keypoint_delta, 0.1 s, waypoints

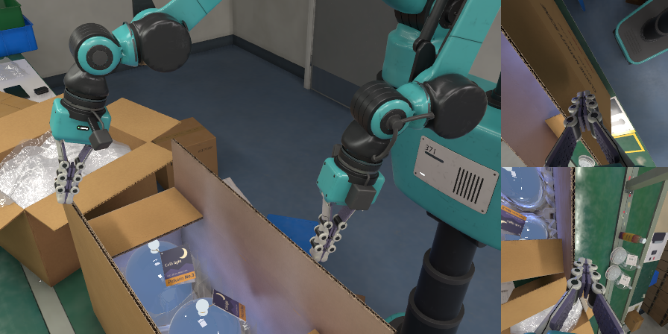R -321 489 655, -33 93 -16, -84 -37 -39, 0. L 111 549 573, -26 96 -7, 93 27 26, 0. Camera 925, 0 56 83, 100 1 0

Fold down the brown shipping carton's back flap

R474557471497498497497497497 L499501500500500501500500501
